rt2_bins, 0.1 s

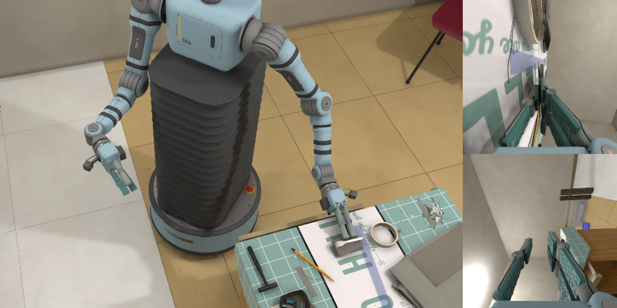R 528 -7 202, 51 86 2, -4 4 -100, 28. L 257 646 27, 71 68 -20, 14 14 98, 2. Camera 1316 634 1603, -58 -23 -78, -44 90 6

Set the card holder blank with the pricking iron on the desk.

0 128 128 128 128 128 128 195 128 128 127 125 131 128 255
